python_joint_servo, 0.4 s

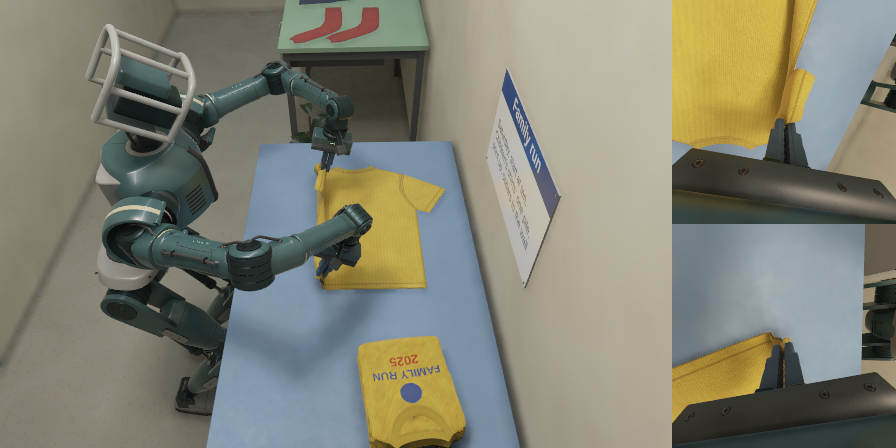R joints 107 29 -118 83 -54 90 -45, 442 -165 836, -42 0 -91, -91 1 42, 5. L joints 95 39 -85 93 105 -105 -34, 446 182 896, -23 0 -97, -97 0 23, 3. Torso joints 261. Base. Camera 511 -1020 1906, -2 69 -72, 100 1 -3
right.servo_j([1.864, 0.509, -2.063, 1.448, -0.948, 1.573, -0.782])
right.gripper.move(0.005)
left.servo_j([1.650, 0.686, -1.488, 1.616, 1.834, -1.834, -0.600])
left.gripper.move(0.003)
torso.move(0.261)
base.move(0.000, 0.000, 0.000)

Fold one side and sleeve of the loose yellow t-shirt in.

right.servo_j([1.823, 0.456, -2.055, 1.317, -0.901, 1.662, -0.850])
right.gripper.move(0.006)
left.servo_j([1.701, 0.602, -1.586, 1.428, 1.876, -1.827, -0.720])
left.gripper.move(0.000)
torso.move(0.260)
